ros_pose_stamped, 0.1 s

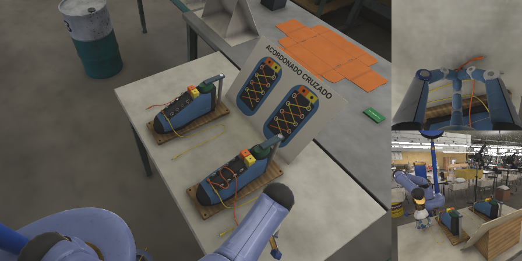R 561 -162 29, -2 0 -100, -64 77 1, 0, tips 0 -6 134, 7 5 134, -7 5 133. Base. Camera 279 -277 856, 31 53 -79, 86 -50 0
pose: {position: {x: 0.5613, y: -0.1620, z: 0.0290}, orientation: {x: 0.342, y: -0.940, z: -0.002, w: 0.008}}
gripper: {position: 0.0002}
thumb: {thumb_x: 0.0000, thumb_y: -0.0061, thumb_z: 0.1340}
index: {index_x: 0.0075, index_y: 0.0055, index_z: 0.1338}
middle: {middle_x: -0.0074, middle_y: 0.0052, middle_z: 0.1333}
base: {forward: 0.0000, left: 0.0000, turn_left: 0.000}

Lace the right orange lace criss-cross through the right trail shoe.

pose: {position: {x: 0.5901, y: -0.1626, z: 0.0118}, orientation: {x: 0.339, y: -0.941, z: 0.002, w: 0.002}}
gripper: {position: 0.0000}
thumb: {thumb_x: 0.0000, thumb_y: 0.0022, thumb_z: 0.1287}
index: {index_x: -0.0012, index_y: -0.0008, index_z: 0.1265}
middle: {middle_x: 0.0011, middle_y: -0.0012, middle_z: 0.1265}
